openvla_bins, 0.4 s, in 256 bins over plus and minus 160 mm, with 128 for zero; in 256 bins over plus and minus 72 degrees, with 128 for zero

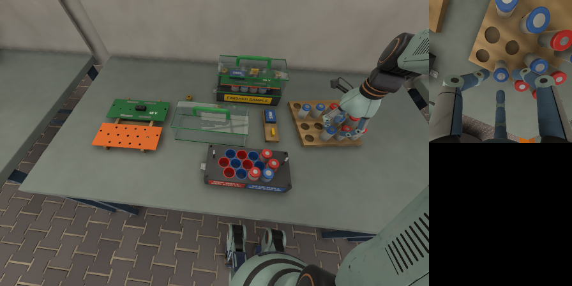R 412 -58 580, 0 51 86, 100 -3 2, 46, tips 0 -31 147, 26 15 147, -27 16 147. Base. Camera 1417, 0 -51 -86

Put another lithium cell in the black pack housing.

128 133 137 128 128 128 64 128 132 128 124 126 128 132 125 128 128 128 128
